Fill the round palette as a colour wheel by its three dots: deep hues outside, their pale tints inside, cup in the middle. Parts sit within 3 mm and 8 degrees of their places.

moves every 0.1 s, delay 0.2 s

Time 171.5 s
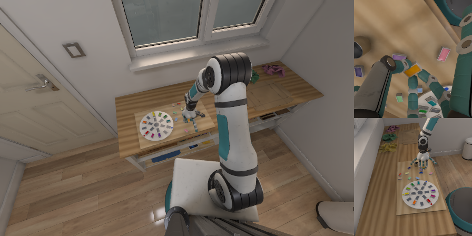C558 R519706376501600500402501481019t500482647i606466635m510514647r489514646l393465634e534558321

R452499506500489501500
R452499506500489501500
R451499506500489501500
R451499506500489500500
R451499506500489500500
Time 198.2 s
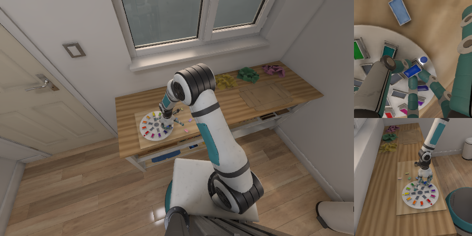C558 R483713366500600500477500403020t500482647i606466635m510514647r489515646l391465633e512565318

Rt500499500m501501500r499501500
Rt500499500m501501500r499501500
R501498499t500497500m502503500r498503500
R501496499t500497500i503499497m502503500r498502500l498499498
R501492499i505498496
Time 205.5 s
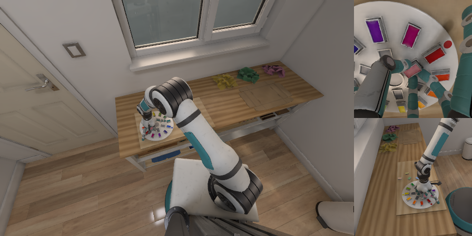C558 R450713362500600500427500568019t500482646i605466635m511513646r490514646l391465633e496573313

Rt500499500m500501500r500501500
Rm501501500r500501500
Rt500499500r499501500
Rt500499500m501502500r499501500
Rt500497500m502503500r497503500
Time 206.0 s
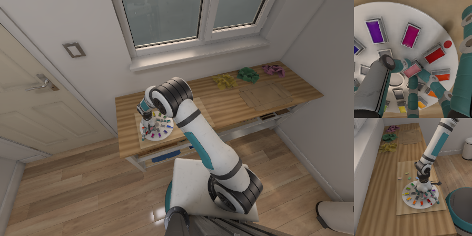C558 R451713362500600500427500569021t500481647i605466635m511514646r490515646l391465633e497573313

R500497499m503503500r497503500
R500491499i503499498m502503500l498499498
R502486500i505498496l497499497
R509483503500497500500i506498496m500501500
R518483507500495500500i505498496l497499497
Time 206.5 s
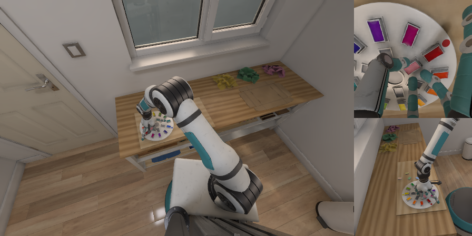C558 R450711362500600500427500569028t500478647i607466634m514517646r487518646l391464632e497572313

R529488512500493500500l496499496
R537495517500491500500
R544499520500491500500
R547499521500491500500
R548499521500491499500
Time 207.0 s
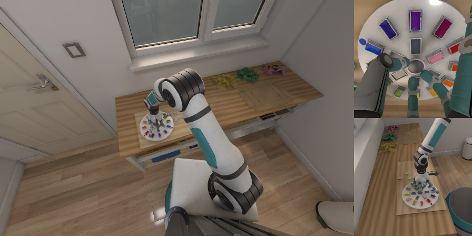C558 R464706369500600500419500559029t500478647i613463629m514518646r487518646l390464632e504567314

R547500521501491499500
R545505519501491500500l497499497
R540510517500492500500
R531512514500493499500l496499496
R522510510500494499500
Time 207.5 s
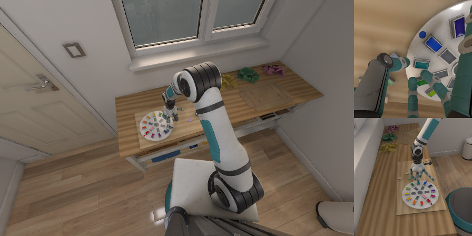C558 R487707380500600500411499546029t500478647i613463629m514518646r487518646l390464632e517565321

R511506504
R504501500501499500500
hold
hold
R500505500
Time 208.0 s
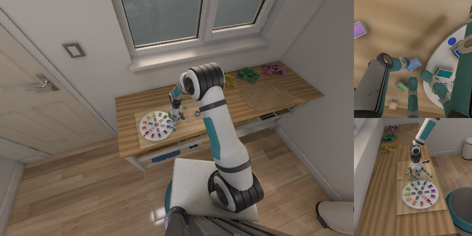C558 R497712384500600500407500538029t500478647i613463629m514518646r487518646l389464631e521569325

R500512500
R501512499
R501507499
R501502499
hold
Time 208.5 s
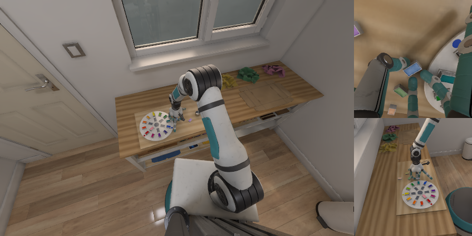C558 R497716384500600500407500538028t500478647i613463629m513517646r487518646l389464631e520571327

Rm501502501
Rm501502502
Rt500502500m501501501r501499500l498499498
R500500499t500505500m498498501r503497500
R500501499t500505500m498497501
Rt500505500r503497500
Rt500505500m498497501r503496501
Rt500500499m501501500r502496500
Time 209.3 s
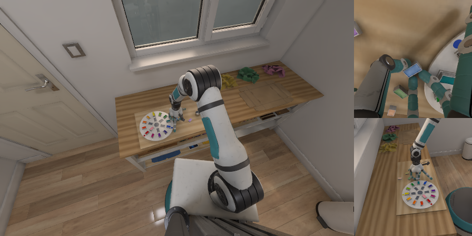C558 R497716384500600500407500538022t500481647i613463629m510515646r488516646l389464631e520572327

Rt500503498m499498499r501498499l499500499
Ri498501502r500499498l501500501
Ri497501502
Ri497501503l502500501
hold
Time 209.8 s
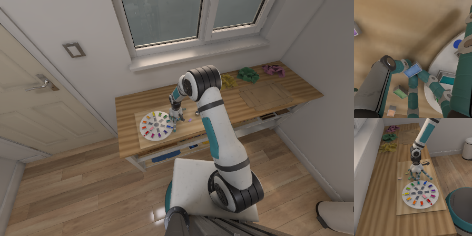C558 R497717384500600500407500538019t500482647i612463630m509514647r490514647l389464631e520572327

R501499499i496501503m500498499l501500501
R501498499i498500501l503501502
R501493499
R500486499i499501501l502501502
R499481498500505500500l501501501
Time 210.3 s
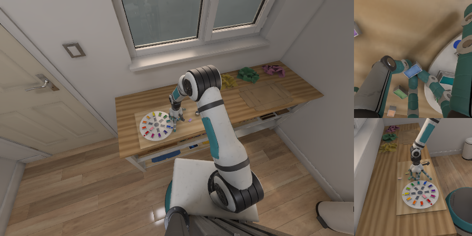C558 R497717384500600500407500538019t500483647i607465634m509514647r490515646l391464633e520572327

R496479497500510500500
R493481495500514500500l501500500
R491485493500516500500
R490491492500517500500
R489497492500517500500
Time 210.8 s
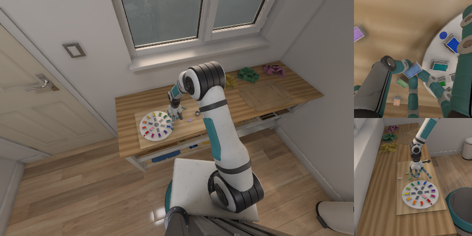C558 R495708383500600500413500550019t500483647i606466635m510514646r490515646l395466635e520566323

R489499492500517501500
R489499492500518501500
R488499492500518500500
R488499492500517500500
R489499492500517500500
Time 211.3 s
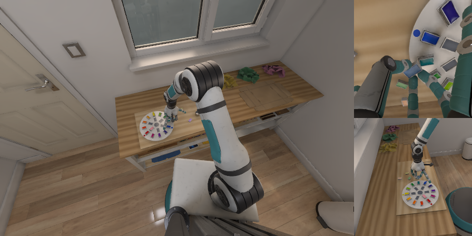C558 R489706379500600500435500576019t500483647i606466635m510514647r490515646l394465634e518564320

R489499492500517500500
R489499491500517501500
R489499491500517501500
R488498492500518500500
R488498492500518500500
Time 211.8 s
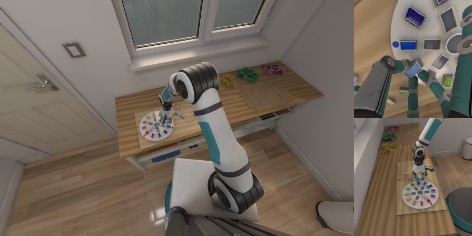C558 R482706375500600500463500593019t500483647i606466635m510514646r490515646l394465634e514564319

R489499492500517500500
R489500492500517500500
R490502492500517500500
R490504493500517501500
R493507494500515501500
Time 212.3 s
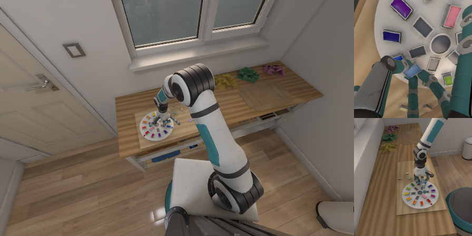C558 R475706371500600500496500600019t500483647i606466635m510514646r490515646l394465634e510564316

R496509496500512500500
R498506498500506500500
R499501499
hold
hold
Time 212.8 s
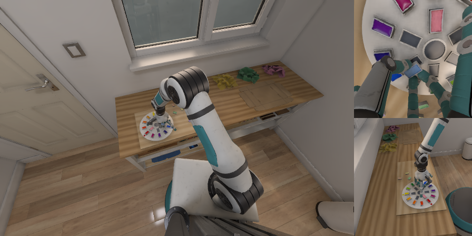C558 R472710369500600500521500598019t500483647i606466635m510514646r490515646l394465634e508567317

R501502499500502500500
R501506499500503500500
R500507499500502500500
R500505499
R501502499501501500500
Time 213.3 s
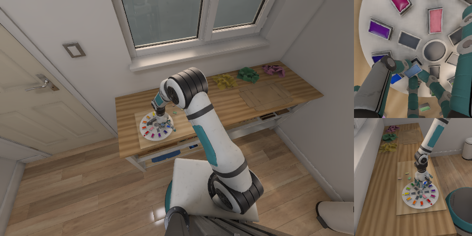C558 R472712369500600500523500597019t500483647i606466635m510514647r490515646l394465634e507568317

R501501499
hold
hold
Rt500502499l500500501
R501500499500499500500t500501500m500499500r500499500
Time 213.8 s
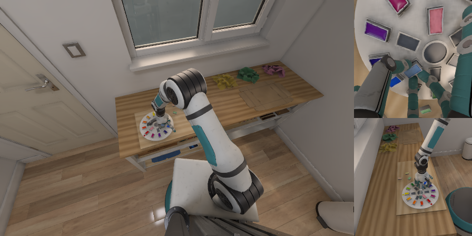C558 R471713369500600500524500597019t500483647i606466635m509514646r490515646l394465634e507569318

Rt500499500m500501500r500501500l501500500
Rm501501500r499501500l499500498
Rt500499499r499502500
R501499499m501502500l499500498
Rt500497500m503504501r497504501l497499497
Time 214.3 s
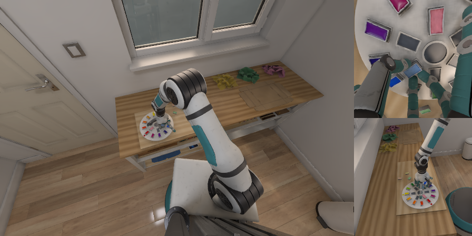C558 R471713369500600500523500597020t500481647i606466635m509514646r490515646l396466637e506569318

R501497499r498503500l498499498
R501491499t500497500i503499498m503503500r499501500l495498496
R502486500500501500500i505498496l494498495
R506482505500505500500i505498495
R512483512500510500500r499500500l496499496
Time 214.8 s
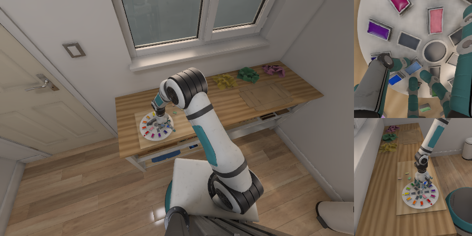C558 R472711369500600500524500597028t500478647i608465634m512518646r487518646l396466637e507568317

R519488520500515500500i502499497l496499497
R526496526500518500500l496499496
R530499530500518500500i504499496
R531499532500518500500
R532499533500519500500l496499496
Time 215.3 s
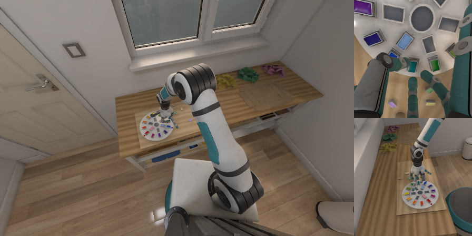C558 R481706379500600500547500588029t500477646i608465633m513519646r487518646l394465635e513566319

R533499533500519500500
R533499533501518500500
R532500533501518500500i504498496
R530504531501519500500
R528510527500518500500
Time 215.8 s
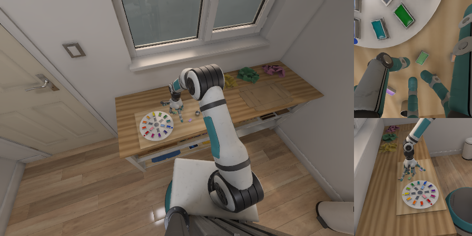C558 R499706398500600500575500566029t500477646i608465634m513519646r487518646l394466636e522572328

R522512521500515500500
R515510515501512500500i504499496
R507505507501507499500
R502501501
hold
